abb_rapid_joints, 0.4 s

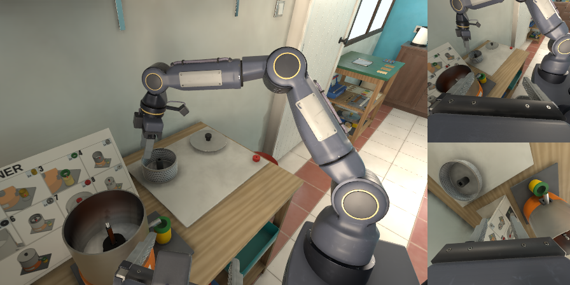R joints 11 43 22 61 -28 69 -27, 634 -237 235, 20 15 -97, -60 80 0, 52. L joints 3 -2 -2 115 46 70 65, 363 104 369, 12 -88 -47, -99 -6 -14, 110. Torso joints 506. Base. Camera 303 266 689, 19 -79 -59, -96 -27 5
T_ROB_R: MoveAbsJ [11.5,42.6,21.6,61.0,-28.1,69.2,-27.3], vmax, fine, tool0;
T_ROB_R: g_MoveTo 51.9;
T_ROB_L: MoveAbsJ [3.1,-2.2,-2.0,114.8,45.6,70.0,64.8], vmax, fine, tool0;
T_ROB_L: g_MoveTo 110.0;
Set_torso [505.7];
Set_base [0.0,0.0,0.0];

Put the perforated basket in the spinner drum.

T_ROB_R: MoveAbsJ [22.0,43.3,20.0,61.3,-24.9,58.8,-28.5], vmax, fine, tool0;
Set_base [0.0,-0.1,0.0];
